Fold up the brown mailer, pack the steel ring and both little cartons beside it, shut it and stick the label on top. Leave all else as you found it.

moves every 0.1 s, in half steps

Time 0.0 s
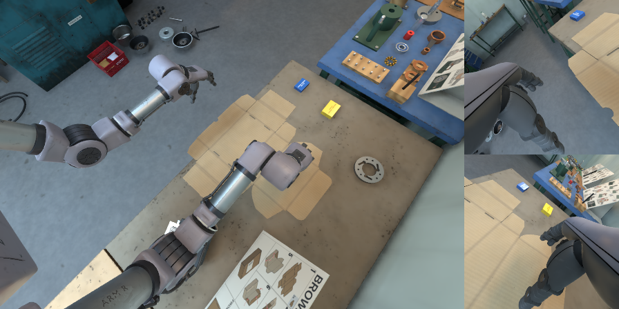C570 R536668306500600500567500574096t515488623i526605624m505606625r484606622l460602603e458627237 L460676385500600500433500426096t515512623i526395624m505394625r484394622l460398603e394622304

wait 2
Rr501490501l500498501
Rr504458494l505476507
Rr505437467l511447495
Rr503449447l512440467
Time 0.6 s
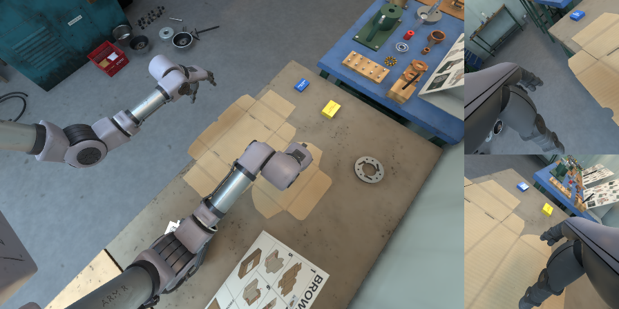C570 R536668306500600500567500574096t515488623i526605624m505606625r488562614l466575610e458627237 L460676385500600500433500426096t515512623i526395624m505394625r484394622l460398603e394622304

Rr501478457l507462454
Rr500496479l501490466
Rr500499493l499501485
Rr500500495l500501494
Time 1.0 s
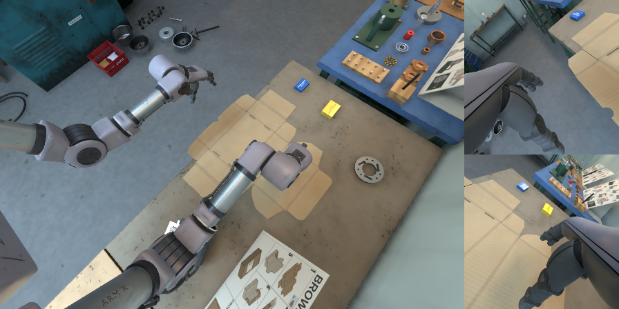C570 R536668306500600500567500574096t515488623i526605624m505606625r489539570l473538563e458627237 L460676385500600500433500426096t515512623i526395624m505394625r484394622l460398603e395622304

R489496508506494503500t500503501i500497501m500496500l500500496 L502494500500508500500
R472492518515484506500t500507501i499493501m500493500 L504486499500520500500
R461490525521478509500t500510501i499490501m500490500 L504480499500526500500
R457488528524476511500t500511501i499490500m500489500 L506478499500528500500
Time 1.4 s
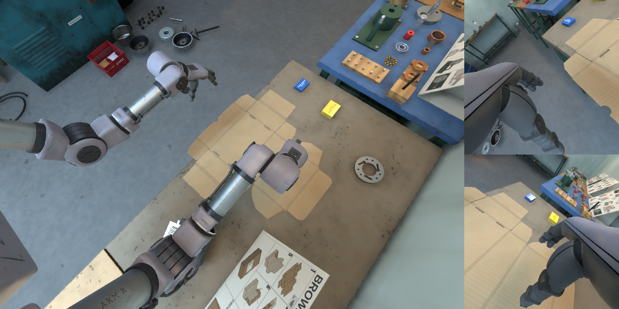C570 R531667310496599509559495580089t515495624i525598626m505599625r489540566l473538560e457628235 L461673385500600500425500434096t515512623i526395624m505394625r484394622l460398603e394622306

R459488528524476511500t500510500i499490500m500489500 L506478497500528500500
R459488528524476511500t500511500i499490500m500489500 L506478497500528500500
R458488530524476511500t500511500i499490500m500489500 L506478499500528500500
R458488530524476511500t500511500i499490500m500489500 L506476501498528500500
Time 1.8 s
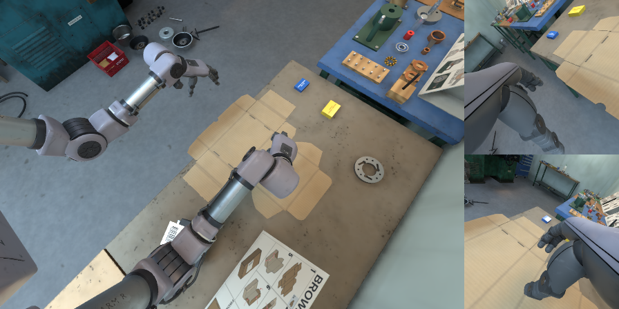C570 R521664316485596524545485588062t515508625i524585626m505585625r489540566l473538560e457629232 L462669385500600501412500452096t515512623i526395624m505394625r484394622l460398603e394622309

R460488530524476511500t500511500i499490500m500489500 L506478499498528500500
R460488530524476511500i500496500m500495500 L506480497500528500500
R459490528524474511500t500502500i500496500m500496500 L506478499500528500500
R460490530524476511500t500498500m500499500 L504478501500528500500
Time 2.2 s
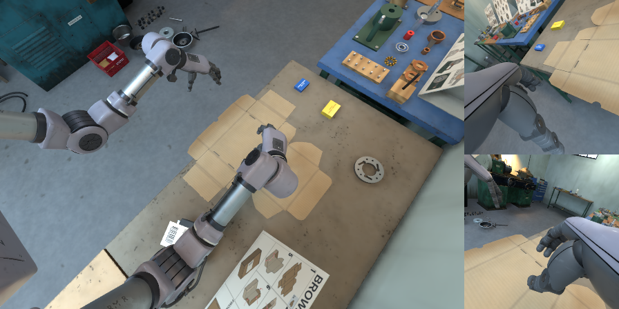C570 R512661323473589536530472591043t515518625i523577626m505576625r489540566l473538560e459629230 L463664384500600501404500472096t515512623i526395624m505394625r484394622l460398603e394620314

R460488532524476511500t500505499i500494499m500496499r500500499l500500499 L506478499498528498500
R460488530524476513500t500501500i500499500m500499500r500501500l500499500 L506478497498528498500
R460490530524476513500t500504500i500498500m500498500r500501500l500499500 L504478499500528500500
R460490530524476511500t500499500i500502500m500501500r500500501l500500501 L506478499500528500500
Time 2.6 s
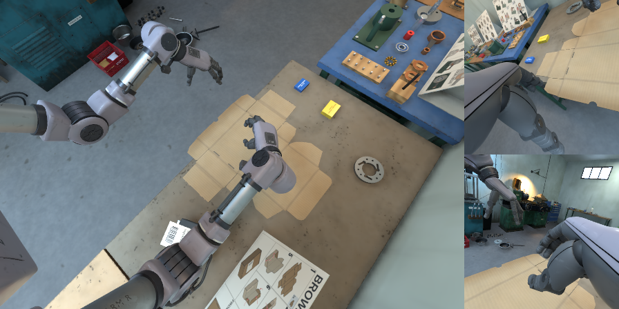C570 R502659330458579544516459590039t515519624i523573626m505573625r489541566l473537559e462628231 L464659384500600501400500493096t515512623i526395624m505394625r484394622l460398603e395618319

R471490524517482508500m500501500 L504484499498520500500
R487496510509492505500t500499500
R498500500502498502500
L500502498500500500500
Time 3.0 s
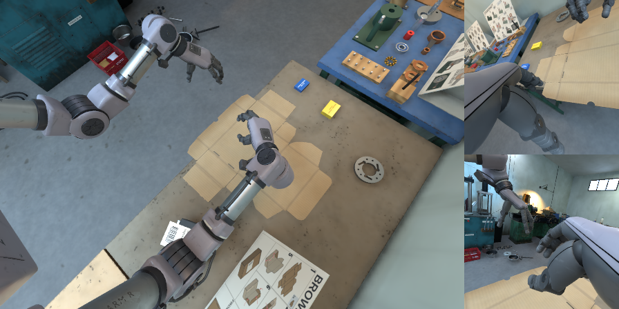C570 R498657333452574547511452587040t515519624i523575625m505574625r489540567l473538560e463627233 L465657384500600500400500502096t515512623i526395624m505394625r484394622l460398603e396616322

hold
hold
B500501499
L500500500 B500504496
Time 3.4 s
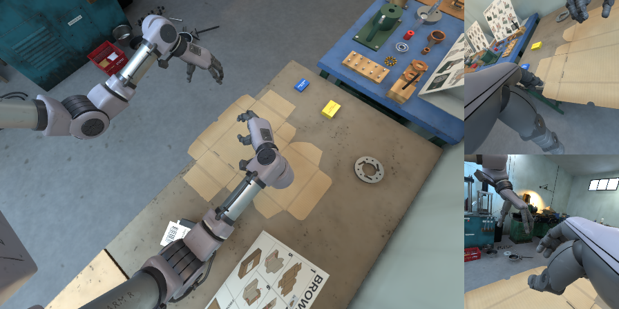C570 R498657333452574547511452587040t515519624i523575625m505574625r489540567l473538560e463627233 L465657384500600500400500502096t515512623i526395624m505394625r484394622l460398603e396616322

B500508492
B500512488
B500516484
B500520480
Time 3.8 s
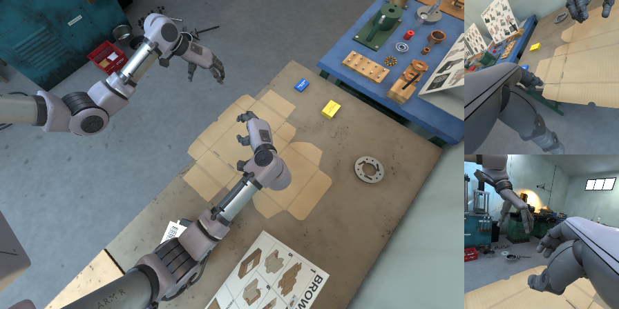C570 R497657332454574548514452587040t515519624i523575625m505574625r489540567l473538560e459627234 L466657384500600500400500505096t515512623i526395624m505394625r484394622l460398603e395616325

B499524477
B499528473
B500531469
B501534465
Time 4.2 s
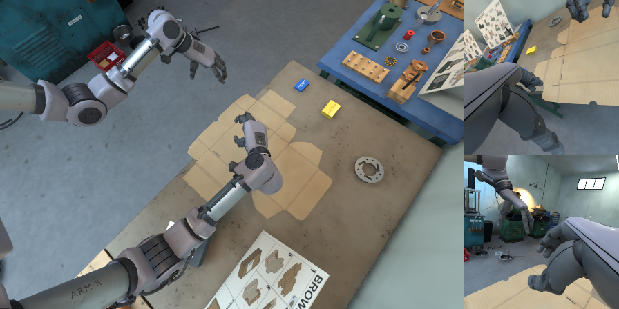C570 R495658331458574552521452585040t515519624i523575625m505574625r489540567l473538560e449627237 L468657386500600500401500513096t515512623i526395624m505394625r484394622l460398603e392616332

B501539461
B500542458
B500546455
B501548452
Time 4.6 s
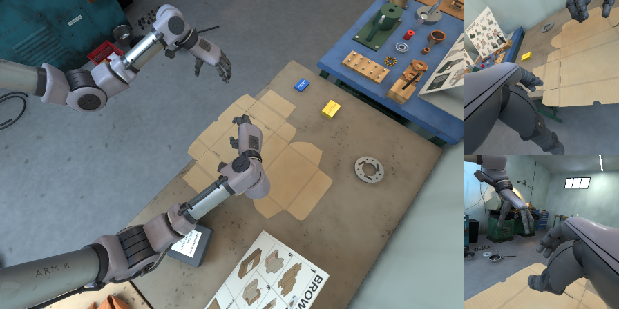C570 R492657330464574557531452582040t515519624i523575625m505574625r489540567l473538560e435627242 L472657388500600500403500526096t515512623i526395624m505394625r484394622l460398603e390616344

B501552448
B501554446
B501556444
B502560440
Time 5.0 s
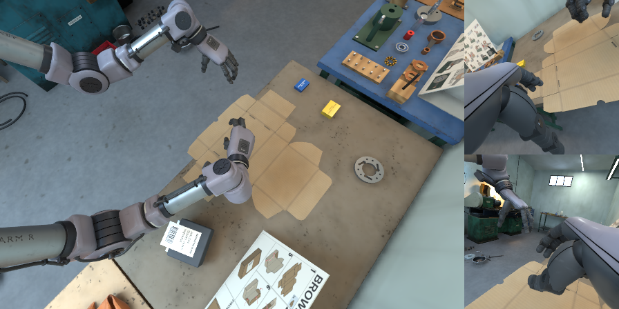C570 R488657329474574562544452576040t515519624i523575625m505574625r489540567l473538560e417627252 L478657389500600500409500541096t515512623i526395624m505394625r484394622l460398603e390616360

B502562438
B502563437
B502565435
B502567433
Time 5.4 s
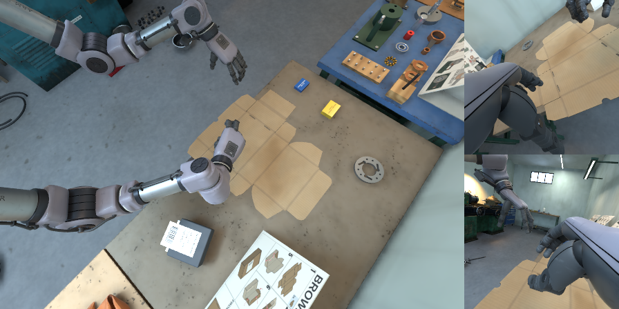C570 R484657330485574565556452567040t515519624i523575625m505574625r489540567l473538560e399627267 L484657390500600500417500556096t515512623i526395624m505394625r484394622l460398603e393616378

B503571429
B503571429
B503572428
B503573427
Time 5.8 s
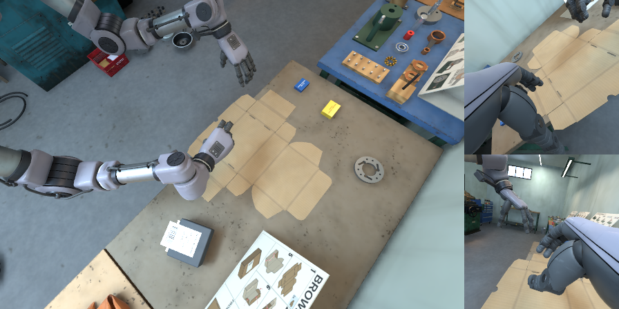C570 R478657330501574567571452552040t515519624i523575625m505574625r489540567l473538560e382627287 L493657389500600500433500574096t515512623i526395624m505394625r484394622l460398603e400616397

B503574426
B502574426
B503576424
B503576424
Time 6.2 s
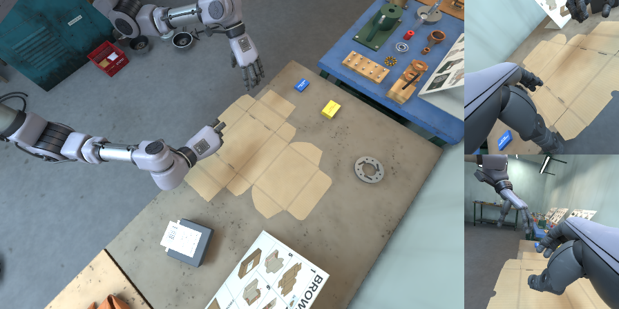C570 R473657333516574565581452534040t515519624i523575625m505574625r489540567l473538560e369627312 L500657387500600500451500587096t515512623i526395624m505394625r484394622l460398603e412616416

B503576424
B503577423
B503576424
B503574426
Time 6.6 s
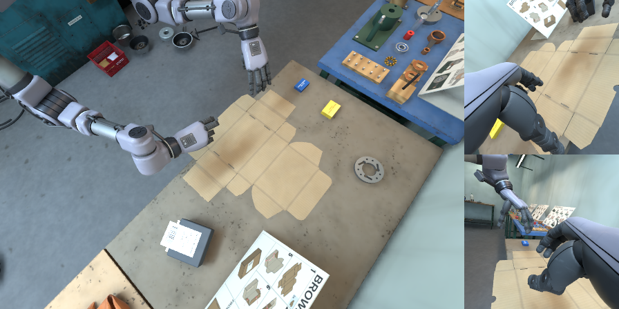C570 R469658336529574561586452517040t515519624i523575625m505574625r489540567l473538560e363627340 L507657384500600500470500595096t515512623i526395624m505394625r484394622l460398603e428616431

B503574426
B503572428
B503571429
B503570430
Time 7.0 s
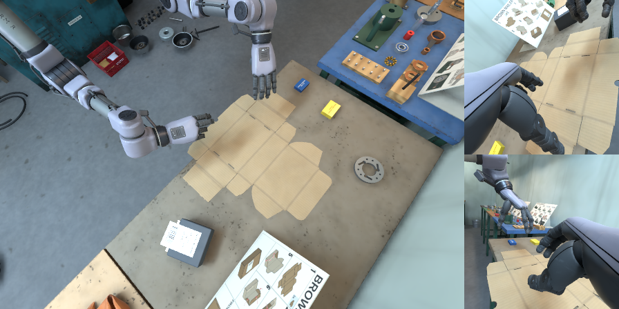C570 R465657340542574553588452498040t515519624i523575625m505574625r489540567l473538560e363627367 L513657378500600500492500600096t515512623i526395624m505394625r484394622l460398603e446616442

B502570430
B502567434
B502566434
B502562437
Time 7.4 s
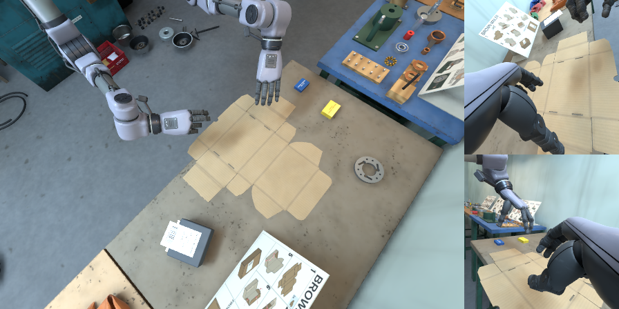C570 R463657345553574542585452478040t515519624i523575625m505574625r489540567l473538560e368627392 L518657371500600500515500599096t515512623i526395624m505394625r484394622l460398603e465616448

B502561438
B501557443
B501554446
B501552448
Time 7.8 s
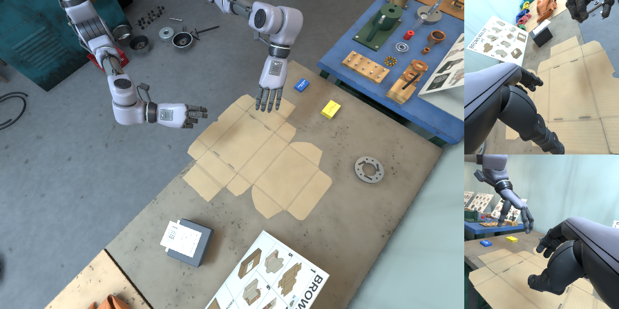C570 R461657349559574532580452463040t515519624i523575625m505574625r489540567l473538560e377627412 L520657365500600500532500595096t515512623i526395624m505394625r484394622l460398603e482616450

B501550450
B500546454
B500544456
B500540461
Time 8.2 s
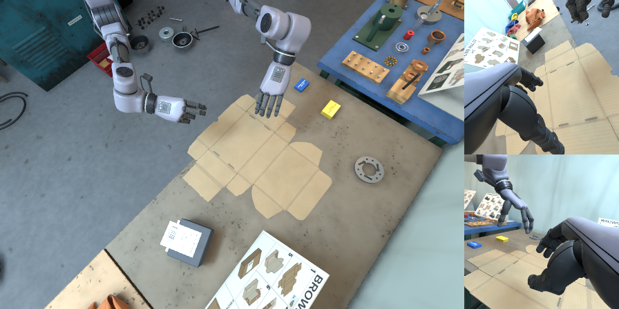C570 R461657353563574523574452452040t515519624i523575625m505574625r489540567l473538560e386627427 L521657360500600500545500589096t515512623i526395624m505394625r484394622l460398603e495616450

B501537464
B500532468
B500528471
B500525474
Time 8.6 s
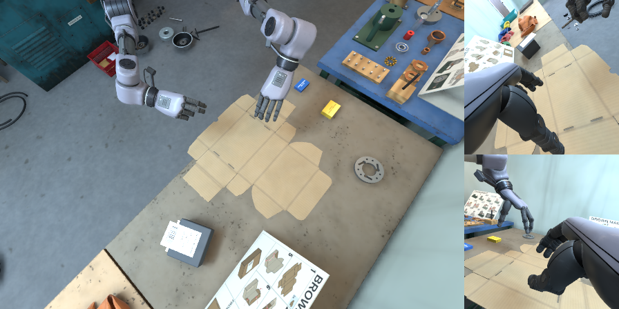C570 R460657355565574516568452445040t515519624i523575625m505574625r489540567l473538560e394627437 L521657356500600500554500584096t515512623i526395624m505394625r484394622l460398603e505616448

B500521479
B500518483
B500514487
B499509490
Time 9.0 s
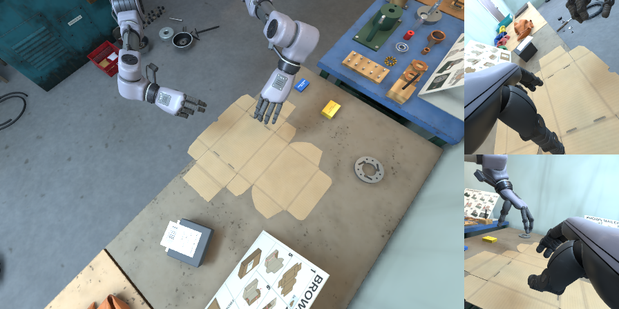C570 R461657357566574513565452441040t515519624i523575625m505574625r489540567l473538560e399627442 L522657354500600500559500581096t515512623i526395624m505394625r484394622l460398603e510616447

B499505494
L498500500
hold
hold
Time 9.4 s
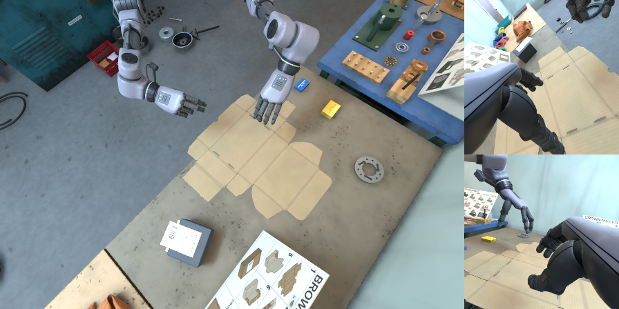C570 R461657357566574512565452441040t515519624i523575625m505574625r489540567l473538560e399627443 L521657354500600500560500580096t515512623i526395624m505394625r484394622l460398603e511616447

hold
hold
R500506500 L500506500
R500518500e500518500 L500518500e500518500
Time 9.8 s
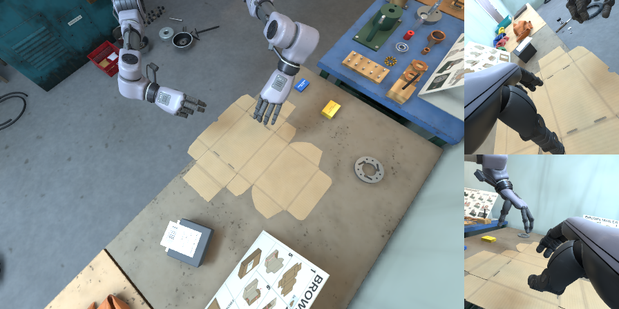C570 R461658357566574512565452441040t515519624i523575625m505574625r489540567l473538560e399627443 L521658354500600500560500580096t515512623i526395624m505394625r484394622l460398603e511616447

R500532500e500536500 L500532500e500536500
R500544502e500544500 L500544502e500544500
R500552500e500540498 L500552500e500542502
R500548500e500540498 L500548500e500540500
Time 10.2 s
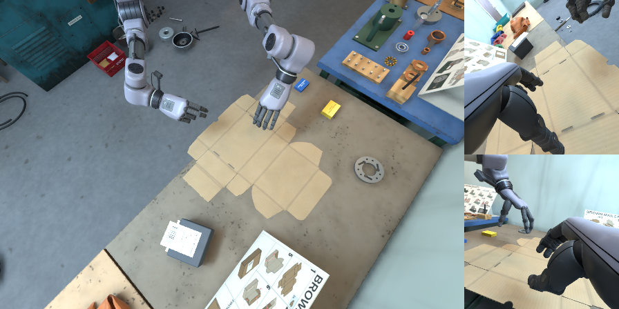C570 R461669357566574512565452441040t515519624i523575625m505574625r489540567l473538560e400635443 L521668354500600500560500580096t515512623i526395624m505394625r484394622l460398603e511625447

R500542500e500542500 L500542500e500542500
R500540500e500542500 L500540500e500542500
R500544500e500542500 L500544500e500542500
R500544500e500542500 L500544500e500542500
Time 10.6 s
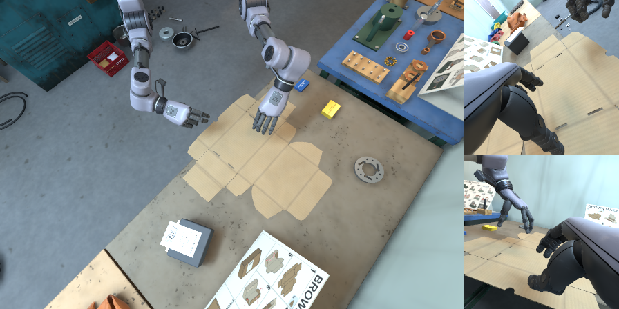C570 R461678357566574512565452441040t515519624i523575625m505574625r489540567l473538560e400644443 L521677354500600500560500580096t515512623i526395624m505394625r484394622l460398603e511634447

R500540500e500540500 L500540500e500540500
R500538500e500540500 L500538500e500540500
R500532500e500540502 L500532500e500540500
R500522500e500536502 L500522500e500534498
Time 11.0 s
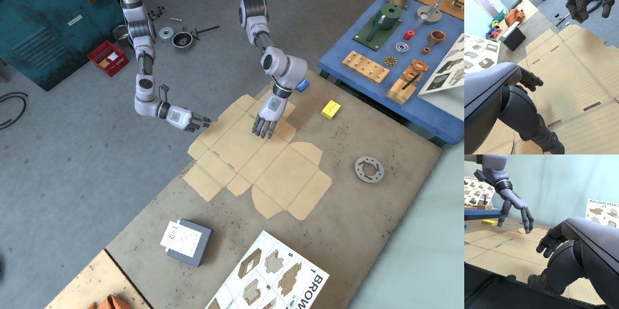C570 R461686357566574512565452441040t515519624i523575625m505574625r489540567l473538560e400653443 L521685354500600500559500580096t515512623i526395624m505394625r484394622l460398603e511643447

hold
hold
hold
hold
hold
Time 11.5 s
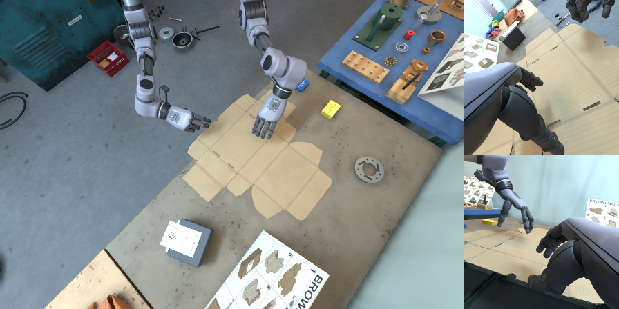C570 R461686357566574512565452441040t515519624i523575625m505574625r489540567l473538560e400655443 L521685354500600500560500580096t515512623i526395624m505394625r484394622l460398603e511644447

R502528498500502500500 L499516496500502500500
R503554494500504500500 L499532490500504500500
R507562491500504500500 L499538490500504500500
R512554486500504500500 L499536490
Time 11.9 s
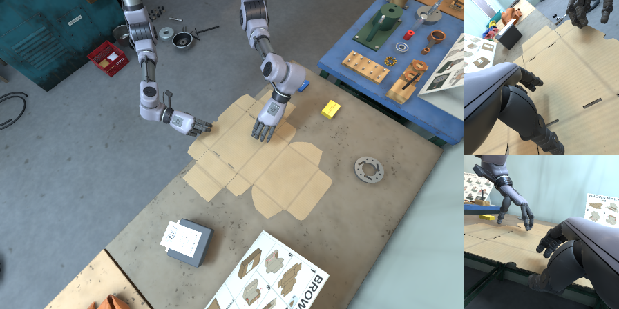C570 R461695356566574511563452439040t515519624i523575625m505574625r489540567l473538560e401654441 L521691353500600500561500579096t515512623i526395624m505394625r484394622l460398603e512643445

R518532481 L499534494500502500500
R521510479 L500528498
R523504479 L500526500
R524502481m500502502 L500528502
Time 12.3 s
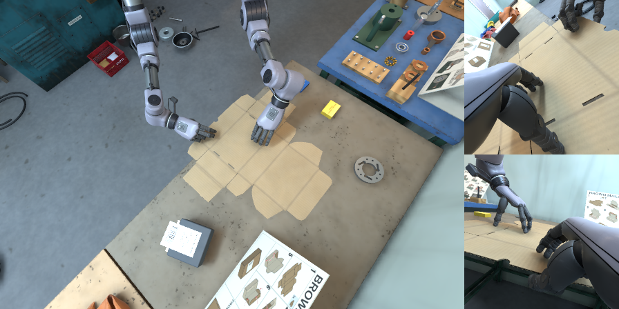C570 R466698351567574510563451439040t515519624i523575625m505573624r489540567l473538560e404652435 L520696351499600499562501578096t515512623i526395624m505396624r484394622l460398603e512643444

R515484490 L503528504
R508464497t500502500 Lm500497502
R508452497 L501526510
R511448492t501504500
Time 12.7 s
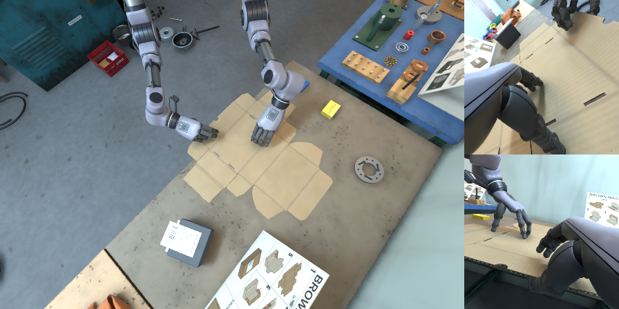C570 R468694350566574510563452439044t514516625i523575625m505575626r489540567l473538560e406652435 L521696350499600497562503578096t516514623i526395624m505394624r484394622l460398603e513643445

R517448488t502505500 L499528510t498498501
R520452483t502507499 Lm500498502
R525456478498504500500t503508499 L499530510
R527462476494508501500t503509499 Lm500497502
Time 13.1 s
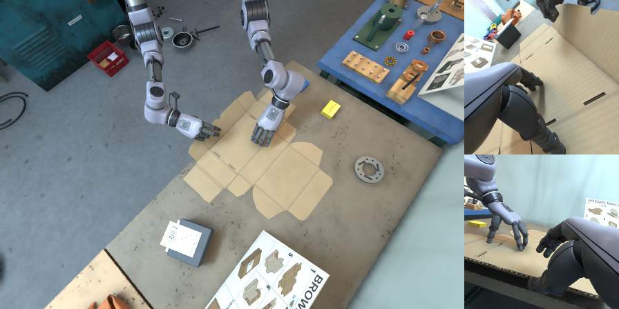C570 R472683346566574509562452438045t513515625i523575625m505575626r489540567l473538560e409650434 L521696350499600497562503578096t516513623i526395624m505394625r484394622l460398603e512643445

R532468471492510501500 L499532510t497497501
R534476469492512503500t504510499 Lm500498502
R536486467490514503500t503511499 L499532510508500497500
R538496469490516503500t503512499
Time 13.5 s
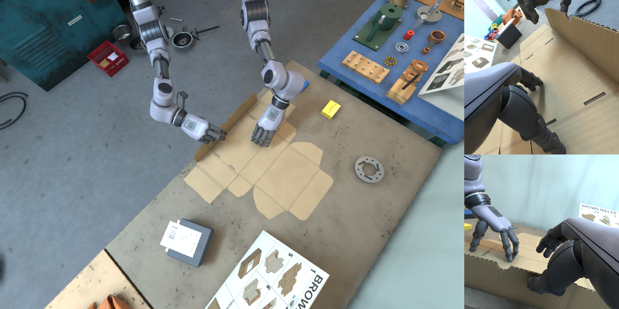C570 R479679339565576499558449436044t515516624i523575625m505575626r489540567l473538560e416648432 L521696350499600496562504579096t516513623i526395624m505393625r484394622l460398603e512643445

R538506469490514503500 L498534512t497496501
R534510471490514503500t502510499
R520508483 Lt496496501m500499502
Rt501508499
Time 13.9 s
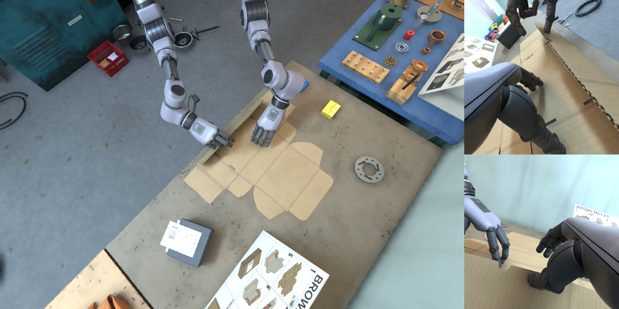C570 R485680333563577490554447434038t517522624i523575625m505575626r489540567l473538560e422646430 L521696350499600496562504579096t516513623i526395624m505393625r484394622l460398603e512643445

Rt500506499
Lt496495501
R500502500t499504499
R505504493498502500500t499503499
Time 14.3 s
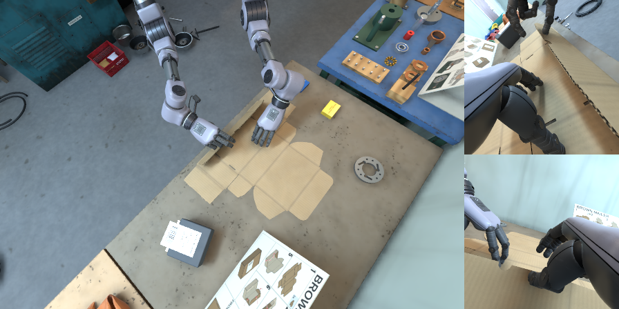C570 R486681333563577489554447434036t517523624i523575625m505575626r489540567l473538560e422646430 L521696350499600496561504579096t516513623i526395624m505393625r484394622l460398603e512643445

R510508487496502503500t498502499 Lt496495501
R510512487t498501500 Lm500500502
R508516487496502501500t498500500
R507520491 Lt495494502
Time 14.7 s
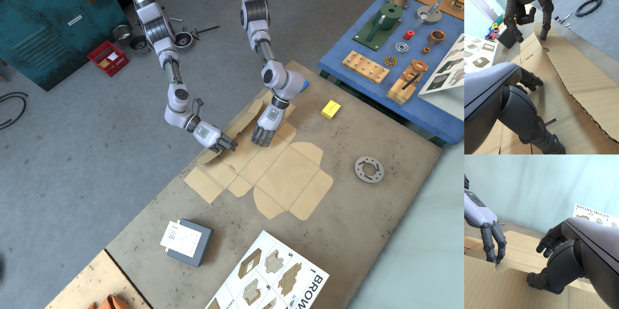C570 R488683330562577487553446435039t519521624i523575625m505575626r489540567l473538560e423643427 L521696350499600496561504579096t516513622i526395624m505393625r484394622l460398603e512643445

R507526495498504502500t496501500
R506524497t494501500
Rt493500500
Rt492499500 Lt495494501
Rt491498501 Lm500501501
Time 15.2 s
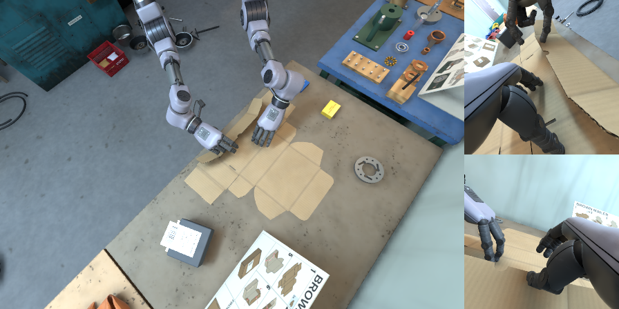C570 R488684329561578487553447434038t519522623i523575625m505575626r489540567l473538560e424642426 L521696350499600496561504579096t515513623i526395624m505393626r484394622l460398603e512643445

Rt490498501
Rt489497501
hold
Rt488497500 Lt496493502m500502502
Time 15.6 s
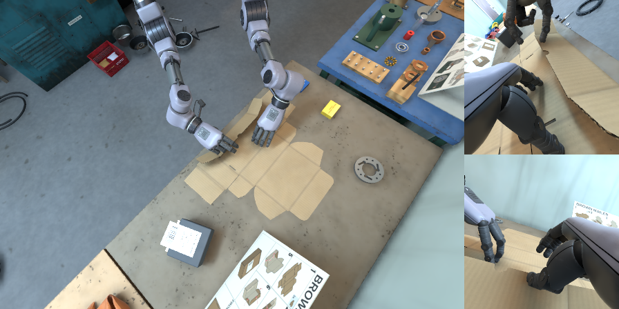C570 R488684329561578487553447434038t518521624i523575625m505575626r489540567l473538560e424642427 L521696350499600497561503579096t515513623i526395624m505392625r484394622l460398603e512643445

Rt488496500
Rt487496500 Lt496492501
Rt487496500 Lt496492501
Rt486496500 Lm500503502
